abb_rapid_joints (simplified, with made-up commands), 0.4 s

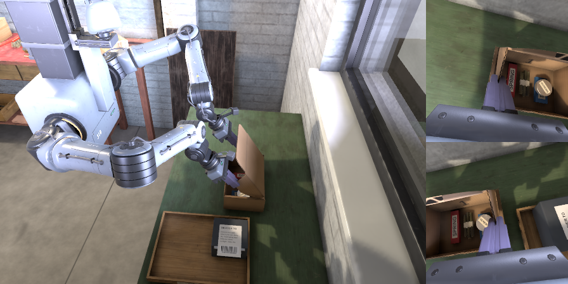R joints 109 26 -117 110 -62 -29 -9, 579 -109 145, 64 0 -77, -1 -100 -1, 2. L joints 108 25 -115 109 -64 -30 -7, 579 107 143, 64 1 -77, 3 -100 1, 2. Torso joints 558. Base. Camera 586 -842 1000, -9 74 -67, 99 11 0
T_ROB_R: MoveAbsJ [109.3,25.7,-116.6,109.7,-61.5,-29.2,-8.6], v10, fine, tool0;
T_ROB_R: g_MoveTo 1.8;
T_ROB_L: MoveAbsJ [107.7,25.3,-114.8,109.1,-63.6,-30.1,-6.8], v10, fine, tool0;
T_ROB_L: g_MoveTo 1.8;
Set_torso [558.1];
Set_base [0.0,0.0,0.0];

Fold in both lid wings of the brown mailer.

T_ROB_R: MoveAbsJ [103.0,22.9,-126.7,116.5,-53.1,-62.0,-4.6], v150, fine, tool0;
T_ROB_R: g_MoveTo 0.0;
T_ROB_L: MoveAbsJ [100.9,21.9,-124.1,115.3,-58.8,-62.6,-1.0], v150, fine, tool0;
T_ROB_L: g_MoveTo 0.0;
Set_base [-0.1,0.0,0.0];
